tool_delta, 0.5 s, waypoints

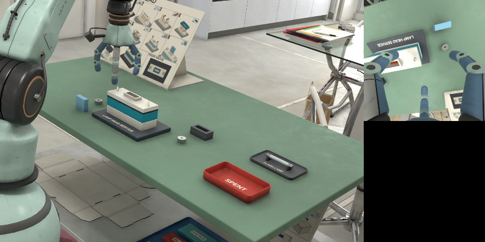R -142 517 1510, 0 100 1, -4 -1 100, 114, tips 0 -66 146, 56 32 147, -56 32 147. Base. Camera 629, 4 40 92, 99 -10 0

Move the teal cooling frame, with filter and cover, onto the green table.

R439437518500500589477t500510501i488493500m512493500 B500500500
